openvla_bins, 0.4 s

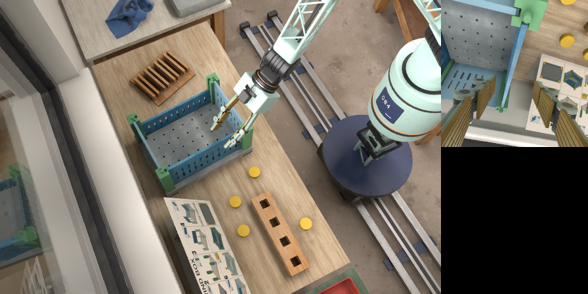R 12 -47 1405, -52 65 56, 57 75 -33, 70. Camera 1545, -3 -40 -92

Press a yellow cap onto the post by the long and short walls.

179 176 139 121 116 128 102
